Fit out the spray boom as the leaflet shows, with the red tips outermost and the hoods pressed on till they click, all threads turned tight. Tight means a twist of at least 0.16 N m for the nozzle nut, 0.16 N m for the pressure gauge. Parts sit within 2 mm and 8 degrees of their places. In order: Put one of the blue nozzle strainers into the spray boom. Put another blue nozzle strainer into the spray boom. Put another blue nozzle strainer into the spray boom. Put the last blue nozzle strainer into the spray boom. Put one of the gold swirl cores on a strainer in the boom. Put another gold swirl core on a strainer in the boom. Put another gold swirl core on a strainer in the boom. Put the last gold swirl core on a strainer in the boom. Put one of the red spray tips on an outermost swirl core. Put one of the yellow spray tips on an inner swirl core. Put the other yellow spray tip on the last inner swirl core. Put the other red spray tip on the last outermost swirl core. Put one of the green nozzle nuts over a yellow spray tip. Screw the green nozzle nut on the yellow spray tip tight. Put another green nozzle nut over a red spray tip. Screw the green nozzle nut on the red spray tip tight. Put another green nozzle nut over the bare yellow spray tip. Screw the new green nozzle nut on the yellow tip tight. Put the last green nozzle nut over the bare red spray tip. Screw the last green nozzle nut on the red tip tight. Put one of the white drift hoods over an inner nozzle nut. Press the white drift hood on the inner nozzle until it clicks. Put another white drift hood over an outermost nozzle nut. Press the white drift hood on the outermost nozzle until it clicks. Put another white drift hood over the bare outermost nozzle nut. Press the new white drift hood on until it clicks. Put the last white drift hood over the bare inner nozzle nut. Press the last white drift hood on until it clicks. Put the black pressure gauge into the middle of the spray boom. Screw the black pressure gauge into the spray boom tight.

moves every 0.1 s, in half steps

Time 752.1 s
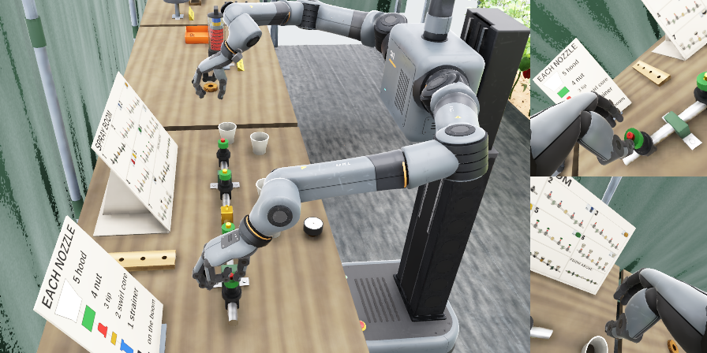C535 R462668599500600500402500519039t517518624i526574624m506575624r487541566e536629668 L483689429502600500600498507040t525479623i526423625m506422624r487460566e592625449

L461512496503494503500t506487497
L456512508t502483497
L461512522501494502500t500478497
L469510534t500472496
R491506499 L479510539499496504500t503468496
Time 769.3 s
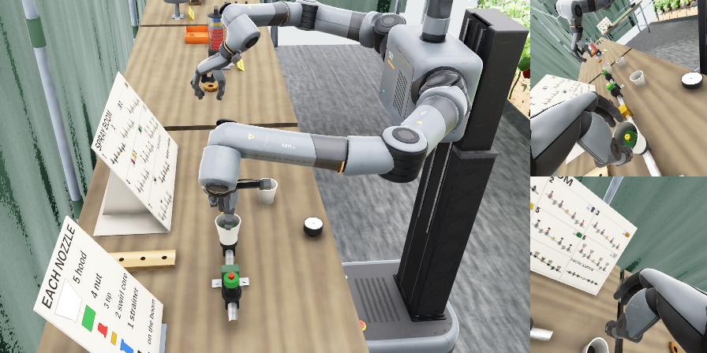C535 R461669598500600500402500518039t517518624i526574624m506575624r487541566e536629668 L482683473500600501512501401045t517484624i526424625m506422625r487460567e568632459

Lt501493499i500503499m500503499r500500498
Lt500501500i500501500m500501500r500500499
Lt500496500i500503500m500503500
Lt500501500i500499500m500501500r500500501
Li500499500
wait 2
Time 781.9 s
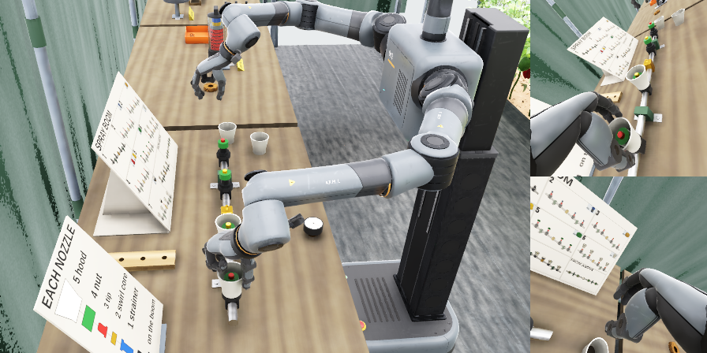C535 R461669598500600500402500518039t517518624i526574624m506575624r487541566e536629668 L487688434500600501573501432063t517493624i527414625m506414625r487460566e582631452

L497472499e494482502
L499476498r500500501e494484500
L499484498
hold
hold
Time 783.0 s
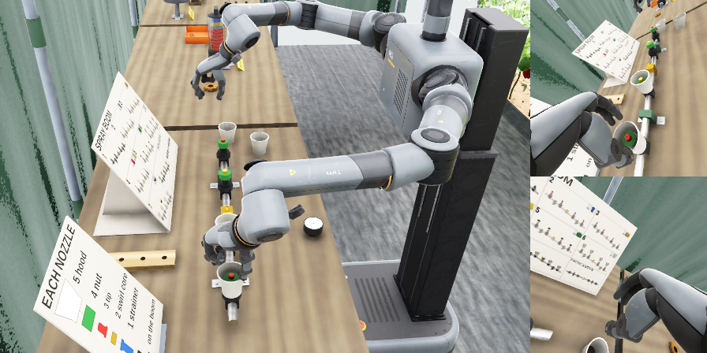C535 R461669598500600500402500518039t517518624i526574624m506575624r487541566e536629668 L486683433500600501573501432052t517487624i527419625m506419625r487460566e581629453

Lt500496500i500505500m500505500r500500501
Lt500496500i500504500m500504500
Lt500496500m500503500
Lt500496500i500503500m500503500r500500499
Lt500499500i500501500m500501500r500500499
Lt500499500
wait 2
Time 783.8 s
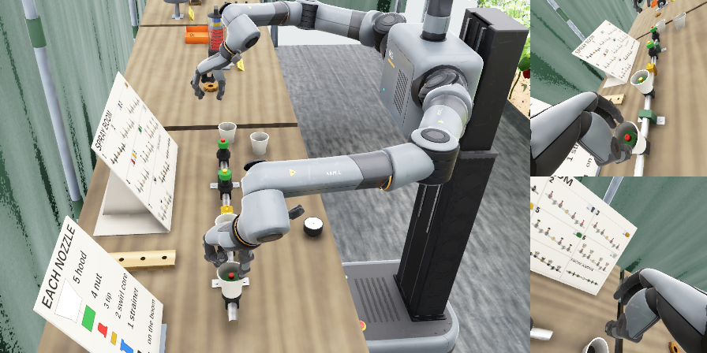C535 R461669598500600500402500518039t517518624i526574624m506575624r487541566e536629668 L486683433500600501573501432040t517482624i526425625m506425625r487460566e581629453

L500510500r500500501
L500520500
L500524500
L502530499
L501538497m500498501
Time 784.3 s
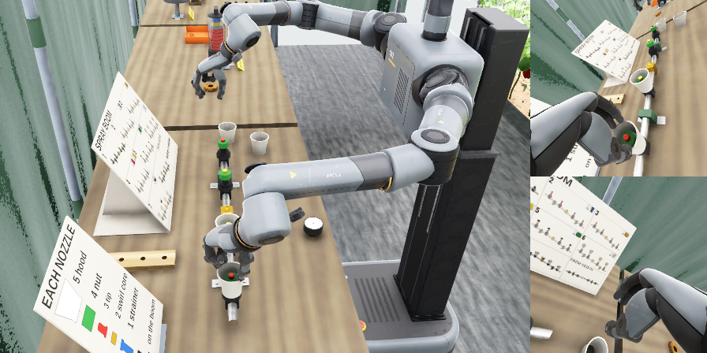C535 R462668599500600500402500518039t517518624i526574624m506575624r487541566e536629668 L486685434498600501574502432040t517482624i526425625m506426623r487460567e581630453

L501546497
L501546497m500498502
L501542497m500497503
L501528497
L501512497
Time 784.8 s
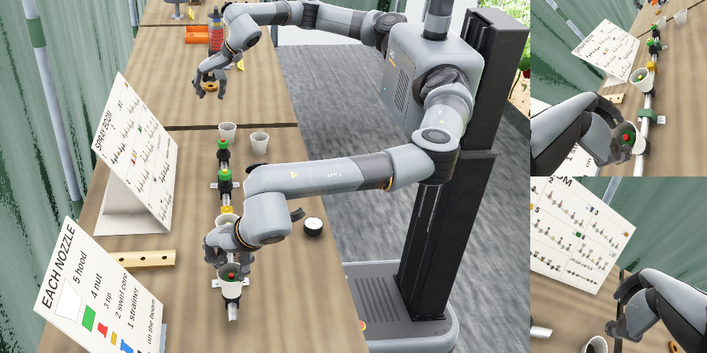C535 R462668599500600500402500518039t517518624i526574624m506575624r487541566e536629668 L486685434498600500574502432040t516482623i526425625m506426623r487460567e581630453

L501500497t501499500m500496503
L501490497m500496503
L502490499
Lm500499500
Lm500502498
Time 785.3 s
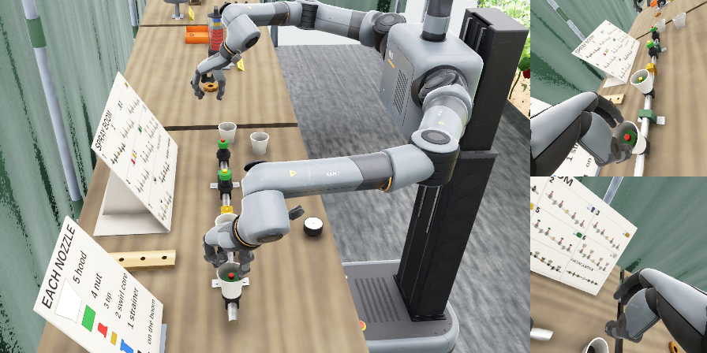C535 R461669598500600500402500518039t517518624i526574624m506575624r487541566e536629668 L486683433500600501573501432041t517481623i526425625m506423626r487460567e581629453

L500498500
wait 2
Lt500501500
hold
L500502500
L500512500
L500522500
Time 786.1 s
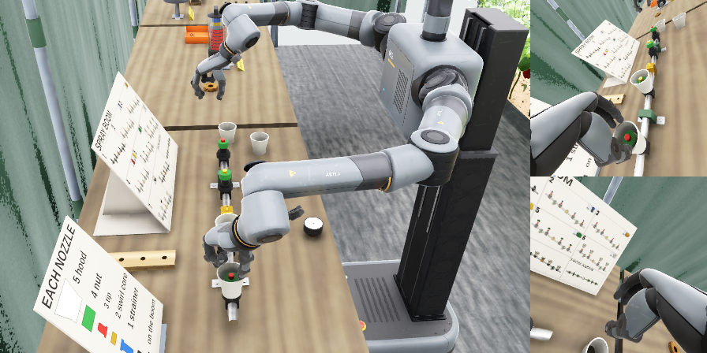C535 R461669598500600500402500518039t517518624i526574624m506575624r487541566e536629668 L486684433500600501573501432040t517482623i526425625m506425625r487460567e581630453

L500528500
L504534499
L503544497
L501552497m500499502
L501554497m500498502
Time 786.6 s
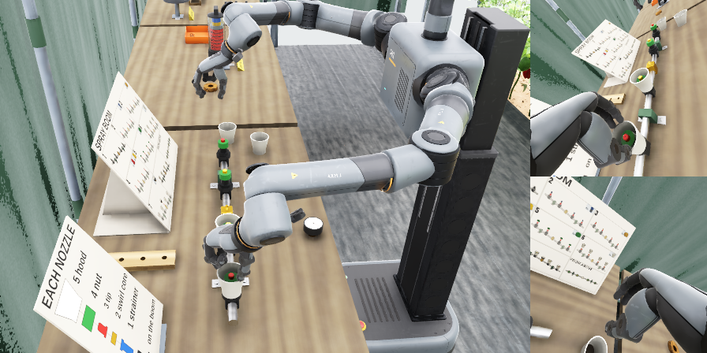C535 R462668599499600500402500518039t517518624i526574624m506575624r487541566e536629668 L486685434497600500574502433040t516482623i526425625m506426623r487460567e581631453

L501550497t501494500i500503499m500500501r500500498
L503534495t501489499i500505499m500502501r500500497
L503516495t501487499i500506499m500503501
L501500497r500500497
L502488499t501490498r500500497
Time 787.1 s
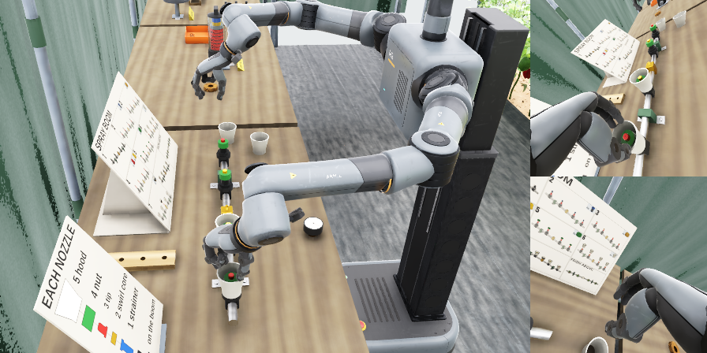C535 R461669598500600500402500518039t517518624i526574624m506575624r487541566e536629668 L486685434499600501573501432038t516480623i526427624m506425623r487460564e581630453

L502486499t501493499i500503500m500502500r500500497
Lt501496499r500500497
Lt501499500i500503500m500498501r500500497
Lt500507501i500496500m500497501r500500506
Lr500500506
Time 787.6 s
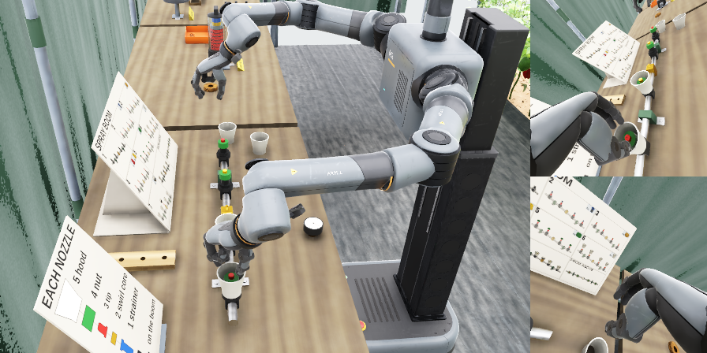C535 R461668598500600500402500518039t517518624i526574624m506575624r487541566e536629668 L487683434499600501573501432034t517477623i526428625m506426624r487460561e581630452

Lr500500506
hold
hold
hold
hold
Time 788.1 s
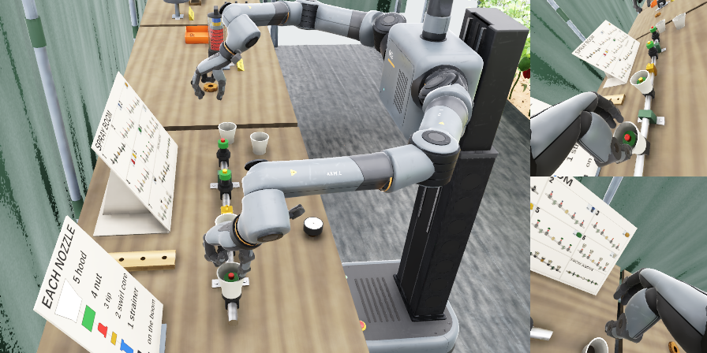C535 R461669598500600500402500518039t517518624i526574624m506575624r487541566e536629668 L486683433500600501573501432040t517482624i526425624m506425624r487460567e581630453

R509514508500504500500t500495500i501506501m500506501 L500488500
R518528515500506500500t500489500i501512501m500512501 L500474500
R522540522500508500500t500484500i501516500m500516500 L501452502e498476501
R525548525500508500500 L501440502
R525554523497508499500 L500446500
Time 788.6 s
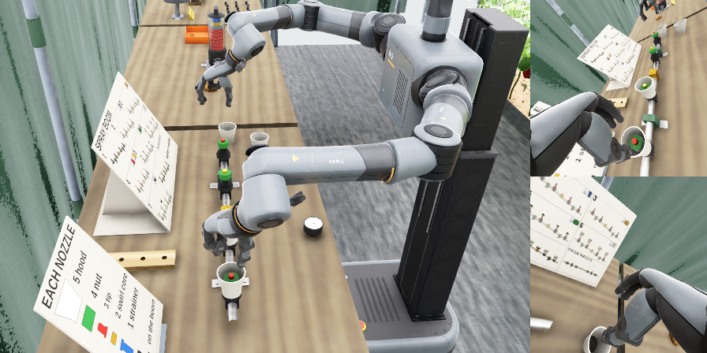C535 R466677602500600500403500523069t517504624i527590625m506590625r487541566e539631673 L486674433500600501573501432040t517482624i526425624m506425624r487460567e581626453

R524554521497508499500 L500466500499500498500
R524554519500506500500 L500484500
R522554520500506500500 L500496500
R516546516
R512534511500504500500
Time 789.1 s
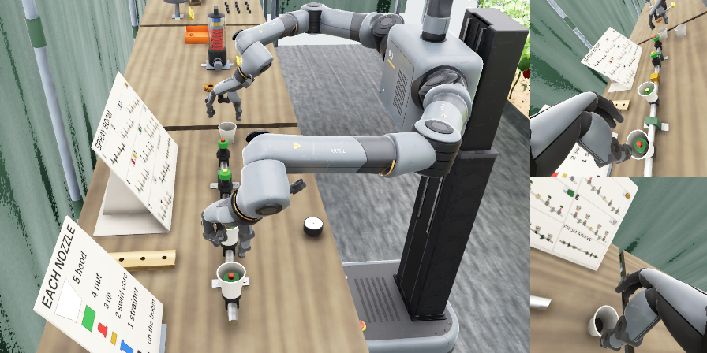C535 R471691607500600499404501529073t517502624i528591625m506592625r487541566e543635677 L486669433500600500573500432040t517482624i526425624m506425624r487460567e581624453

R506520506
R503510501
hold
hold
R500500500
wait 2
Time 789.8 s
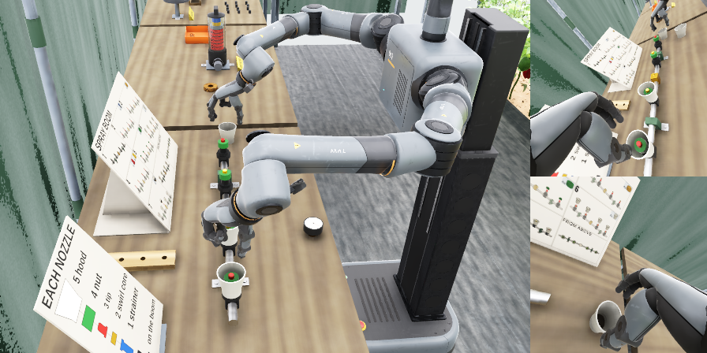C535 R472694608500600499405500530073t517502624i528591625m506592625r487541566e543636678 L486669433500600500573500432040t517482624i526425624m506425624r487460567e581624453

R501516502t500504500i500496500m500496500
R501532502i500497500m500498500
R501538502t500501500m500498500
R500532500t500501500i500498500m500499500
R502524499t500506500i500496500m500496500r500500499
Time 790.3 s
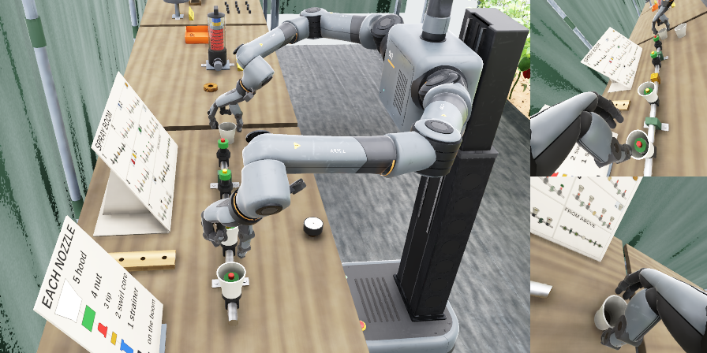C535 R472702608500600499405500531067t517505624i527588625m506589625r487541566e543639677 L486669433500600500573500432040t517482624i526425624m506425624r487460567e581624453

R502514499t500501500i500499500m500499500r500499500
R500506500i500501500
Rr500500501
hold
Rt500502500i500497500m500497500
Rt500504500i499494500m500495500
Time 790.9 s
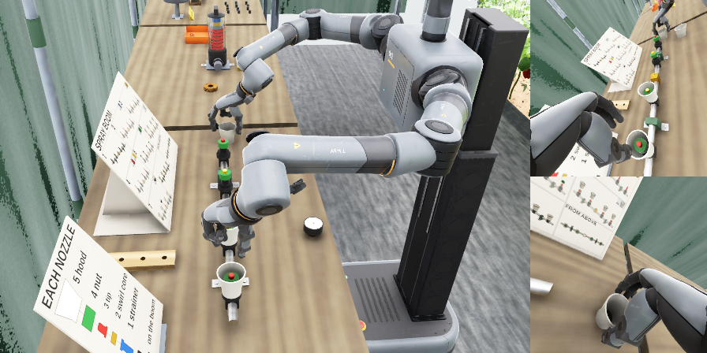C535 R472704608500600499405500530063t517507624i527586625m506586625r487540567e543640677 L486669433500600500573500432040t517482624i526425624m506425624r487460567e581624453

Rm500495500
Rt500504500i500495500m500495500
Rt500504500i500495500m500495500
Ri500495500m500495500
Rt500504500i500495500m500495500
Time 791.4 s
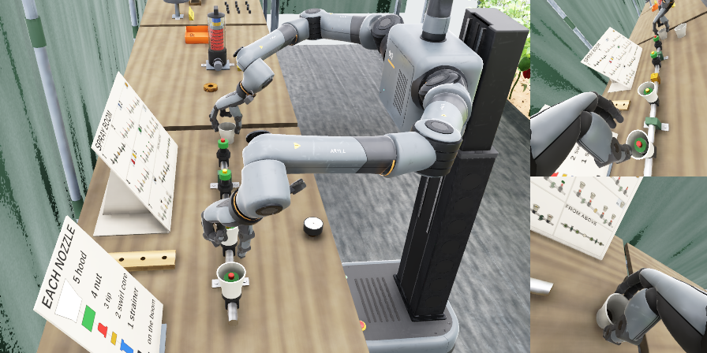C535 R472703608500600499405500530050t517512624i526578625m506579625r487540567e543640677 L486669433500600500573500432040t517482624i526425624m506425624r487460567e581624453

Rt500499500i500495500m500495500
Ri500500501m500499500
Rt500506500i500499500m500499500r500500499
Rt501513499i500497499m500498499r500500497
Rt501515498i500494498m500495498
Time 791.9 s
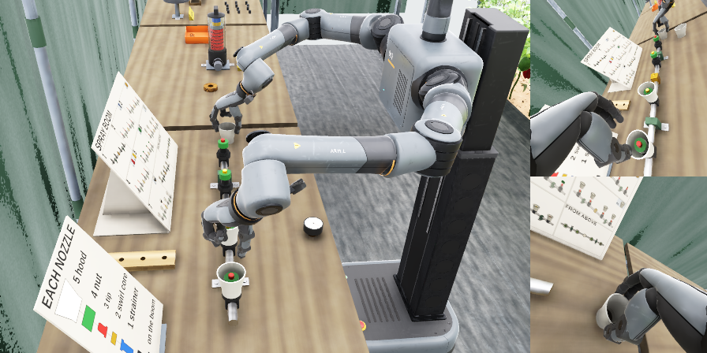C535 R472703608500600499405500530047t517513624i526577625m506577625r487541565e543640677 L486669433500600500573500432040t517482624i526425624m506425624r487460567e581624453

Rm500494498r500500497
Rt501513498i499491499m500492498r500500497
Rm500492499r500500497
Rr500500497
Ri499493499m500493499r500500497
R500498500
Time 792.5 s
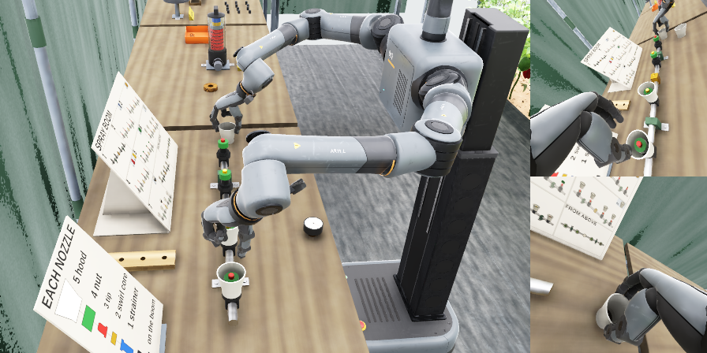C535 R472703608500600499405500530046t517513623i526576624m506576625r487541560e543640677 L486669433500600500573500432040t517482624i526425624m506425624r487460567e581624453

R500488500r500501497
R501474496
R500454481499496498500
R500440464499492498500r500501499
R500432445500488500500
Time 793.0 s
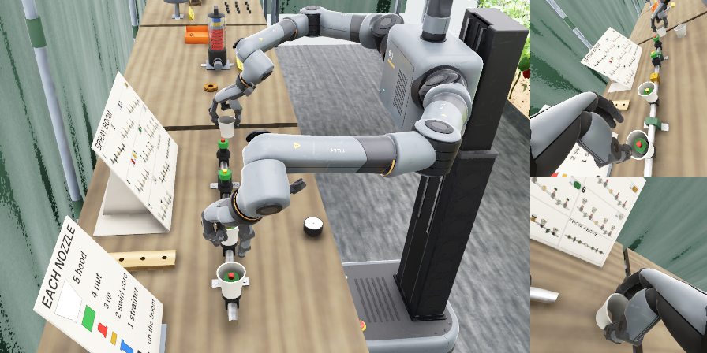C535 R472694604501600499404501528046t517513623i526576624m506576625r487542557e542637676 L486669434500600500573500432040t517482624i526425624m506425624r487460567e581624453

R500428432500486500500
R500430424500486500500
R501434422500484500500
R500438420500484500500
R500442418500484500500
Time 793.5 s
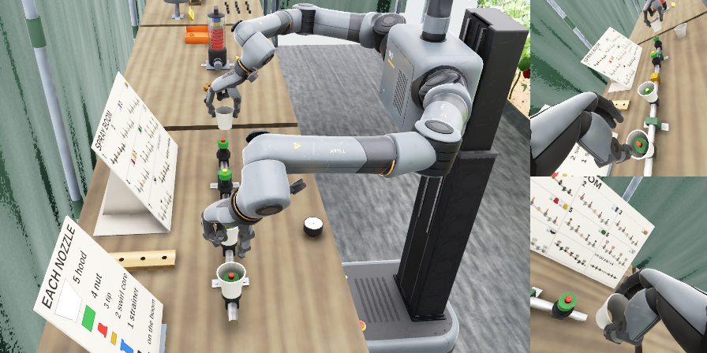C535 R472676584501600499401501513046t517513623i526576624m506576625r486542556e533632664 L486669433500600500573500432040t517482624i526425624m506425624r487460567e581624453

R500452413500482500500
R501466415500482500500
R502494438498488501500
R501516466498494501500
R500520487
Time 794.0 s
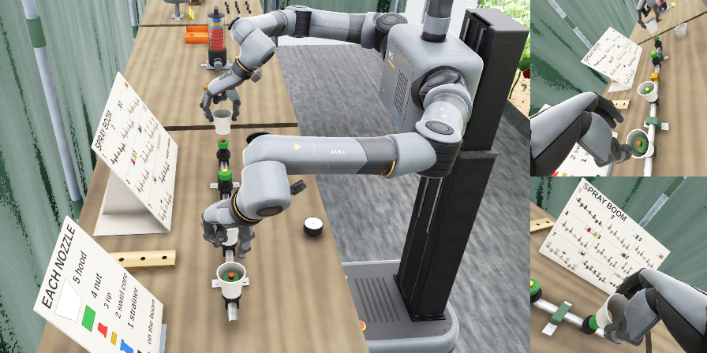C535 R473670565501600499400501501046t517513623i526576624m506576625r486542556e527630651 L486669433500600500573500432040t517482624i526425624m506425624r487460567e581624453

R499512498e499512498
Re501510502
hold
hold
hold
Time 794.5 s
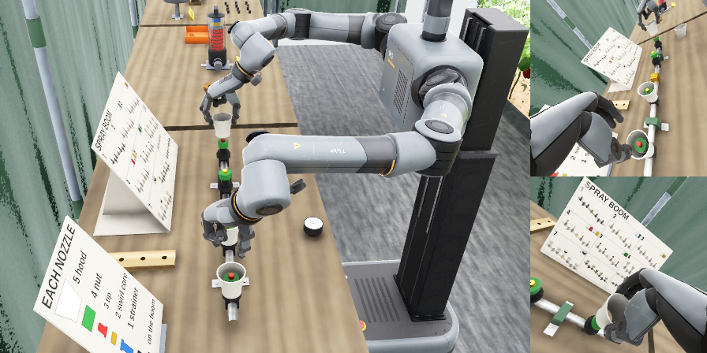C535 R473672565501600499400501501046t517513623i526576624m506576625r486542556e527632650 L486669433500600500573500432040t517482624i526425624m506425624r487460567e581624453

hold
R501500502
hold
hold
R503502501
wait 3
R500518500
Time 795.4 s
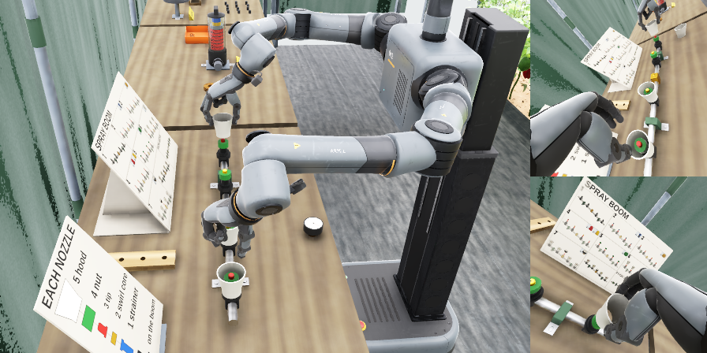C535 R473672565501600499400501501046t517513623i526576624m506576625r486542556e528632651 L486669433500600500573500432040t517482624i526425624m506425624r487460567e581624453

R500536500500498500500
R500542500
R500540500
R500536500
R502532499
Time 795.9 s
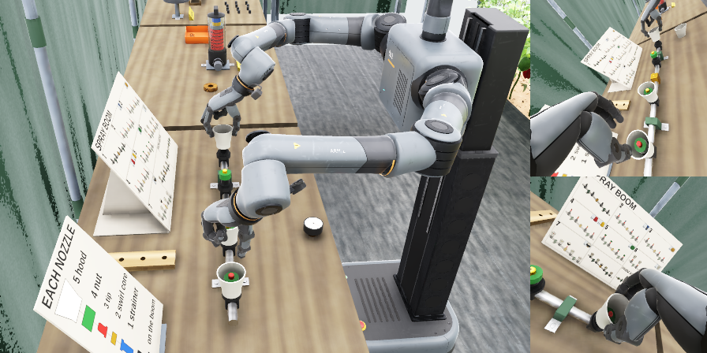C535 R473682565501600499400501500046t517513623i526576624m506576625r486542556e528636651 L486669433500600500573500432040t517482624i526425624m506425624r487460567e581624453

R502528499
R501524502
R501514502
Rt500511499i500495499m500495498
Rt500504500i500498500m500498500
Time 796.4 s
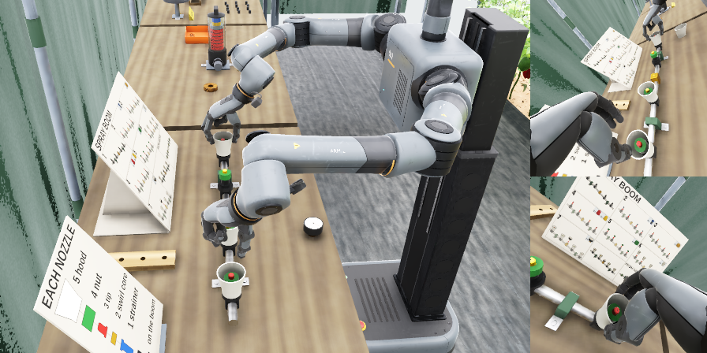C535 R473688565501600499400501500046t517513623i526576624m506576624r486542556e528638651 L486669433500600500573500432040t517482624i526425624m506425624r487460567e581624453

Rt500499500i500501500m500501500
Rt500499500i500501500m500501500
Rt500498500i500502500m500502500
Rt500498500i500502500m500502500
Rt500494500i501507500m500507500r500499502
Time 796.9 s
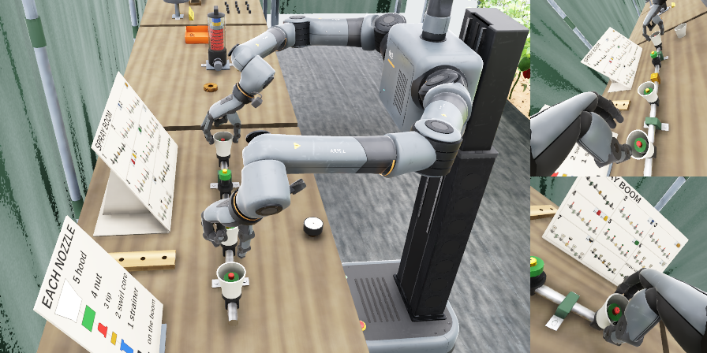C535 R473688565501600499400501500052t517510623i526579625m506579625r486542557e528638651 L486669433500600500573500432040t517482624i526425624m506425624r487460567e581624453

Ri501508500m500508500r500499505
Rt500498500m500506500r500498506
Ri500502500r500499506
R500498500r500499505
R500486500r500500504
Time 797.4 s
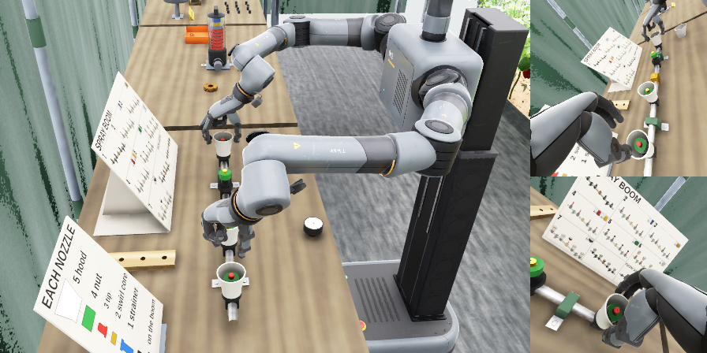C535 R473687565501600499400501500062t517507623i527586625m506586625r487540565e528638651 L486669433500600500573500432040t517482624i526425624m506425624r487460567e581624453

R501474502
R501472502
R501476502
R501486502
hold
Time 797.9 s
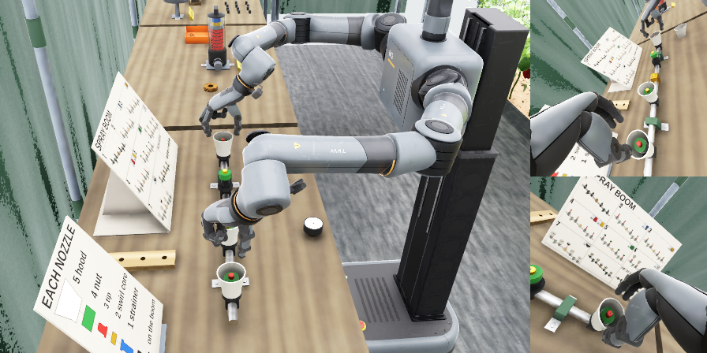C535 R473681566501600499400501500062t517507623i527586625m506586625r487540567e528635651 L486669433500600500573500432040t517482624i526425624m506425624r487460567e581624453

R500500500
Rt500503500i500497500m500497500
Rt500509500i499491500m500492500
Rt500502500i500499500m500499500
Rt500506500i500498500m500498500r500500499
Rt500503500i500496500m500496500r500500501
Rt500504500r500500501
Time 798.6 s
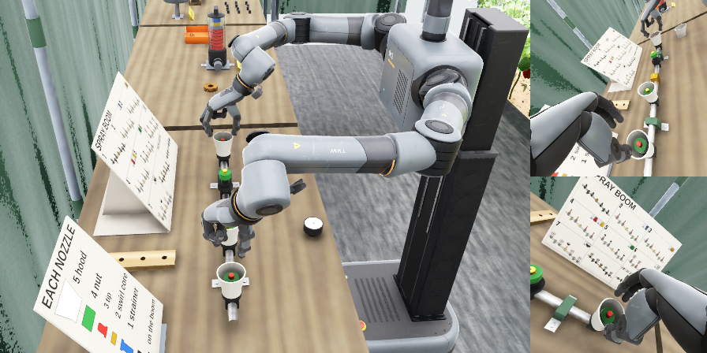C535 R473681566501600499400501500050t517514624i527580625m506581625r487540566e528635651 L486669433500600500573500432040t517482624i526425624m506425624r487460567e581624453

Rt500504500i500495500m500495500r500500501
Ri500499500m500499500r500500499
Rt501508499i500497499m500497499r500500497
Rt500499500i500499500m500499500r500500499
Rt500504500i500497500m500496500
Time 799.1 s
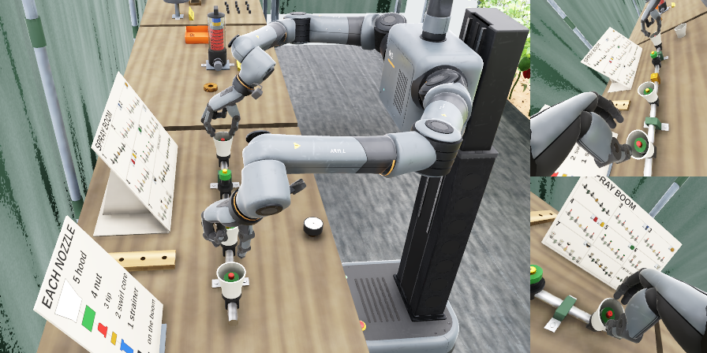C535 R473681565501600499400501500039t517520623i526575624m506576624r487540565e528635651 L486669433500600500573500432040t517482624i526425624m506425624r487460567e581624453

Rt500498500i500500501m500499500r500500502
Rt500499500r500500501
Ri500501500m500501500
hold
R500502500
R500510500
R500518500
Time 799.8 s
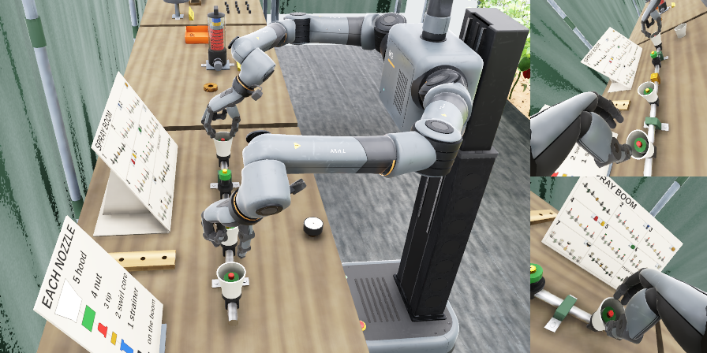C535 R473682565501600499400501500039t517519623i526575625m506574624r487540567e528635651 L486669433500600500573500432040t517482624i526425624m506425624r487460567e581624453

R501522502
R503530501m500501501
R503538501
R503544501m500501502
R503544501m500501503 L495504497
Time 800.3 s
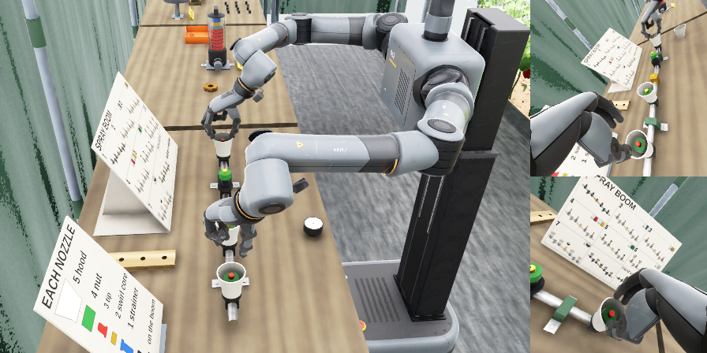C535 R473683565499600498400499500039t517519623i526575625m506575623r487540567e528636651 L487669434500600500573500432040t517482624i526425624m506425624r487460567e581624453

R502542499503500495500t500499501
R500528500t500502501i500498500m500501502
R501512502t501507499i500496499m500498501r500500498
R501500502t501513498i499493499m500496500r500500497
R501490502t501510498i500495499m500497500e501502502
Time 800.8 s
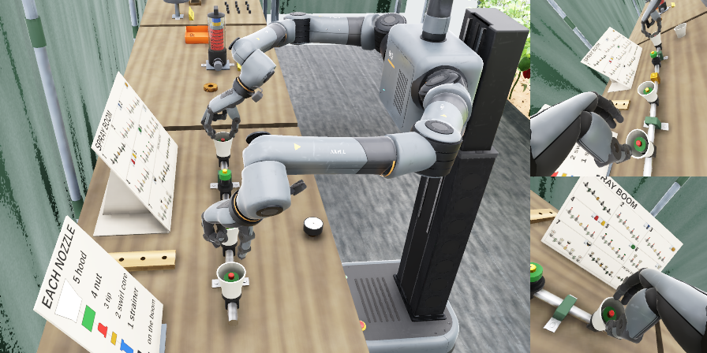C535 R473683565500600500400500500037t517520623i526574624m506573623r487540564e528635651 L486669433500600500573500432040t517482624i526425624m506425624r487460567e581624453

R501488502t500507499i500497500m500498500r500500497
Rt500504500i500498500m500501501r500500497 L501496502
Rt499492501i500504500m500503501r500500503 L501498502
Ri500504500
hold
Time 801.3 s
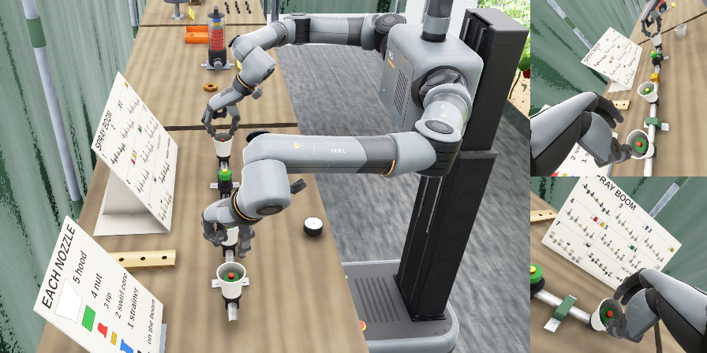C535 R473681565501600499400501500038t516520623i526574624m506575624r487540566e528636651 L486669433500600500573500432040t517482624i526425624m506425624r487460567e581624453

hold
hold
R504488505t500497500i500503500m500503500
R510476511500498500500t500491500i501509500m500508500
R529478528500496500500t500486500i501514500m500513500
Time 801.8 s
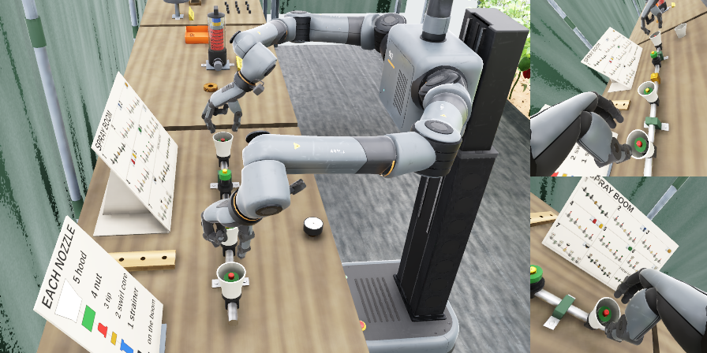C535 R474678567501600499400501499050t516514623i527580624m506580624r487540566e528634653 L486669433500600500573500432040t517482624i526425624m506425624r487460567e581624453

R546488550500492500500t501486500i501513500m500513500
R558500565500488500500
R564512569500488500500
R563524567500488500500
R561536562499488498500
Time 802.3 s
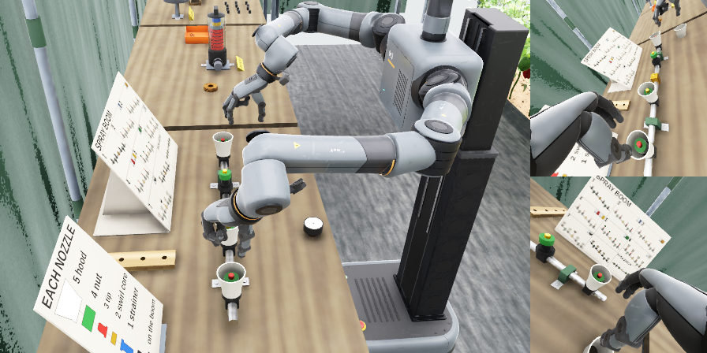C535 R490681585500600499401500488072t517502623i528591624m506591624r487540566e539633673 L486669434500600500573500432040t517482624i526425624m506425624r487460567e581624453

R555548555499490498500
R545556546501492497500 L502500499
R527550529
R513540513500498500500
R504526505500498500500
